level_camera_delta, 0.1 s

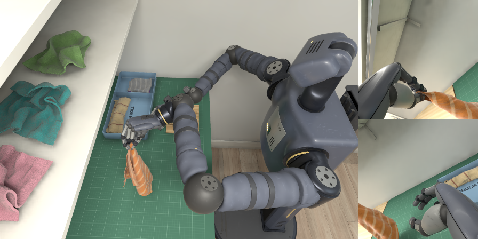R -98 879 675, -36 34 -87, -92 0 38, 24, tips 15 28 124, 23 66 125, 6 66 125, -10 41 65, -21 39 60. L -165 710 465, -41 77 -49, 88 47 0, 0, tips 14 -39 125, 24 -47 125, 7 -49 125, -10 -43 56, -22 -42 51. Base. Camera 1840, 0 78 63, 100 0 0

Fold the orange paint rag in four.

R500500500500500500501t500500500i500500500m500499500r500500500l501500500 L499501498496495504500t503482494i497506497m499506497r500500500l500500500 B500500500
